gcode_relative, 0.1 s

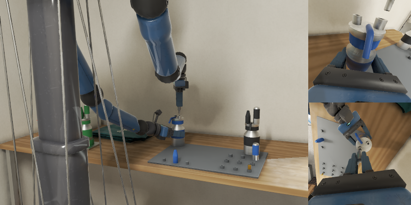R 645 -32 1071, 0 0 -100, 84 54 0, 16. L 657 -15 915, 83 -49 -26, -51 -86 0, 71. Base. Camera -774 -730 1338, 85 51 -16, 51 -86 -3

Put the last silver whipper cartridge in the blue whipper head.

T1 G91 G1 X-0.5 Y0.6 Z-0.3 A0.0 B0.0 C0.0 S7.8
T2 G91 G1 X0.0 Y0.0 Z0.0 A0.0 B0.0 C0.0 S59.8
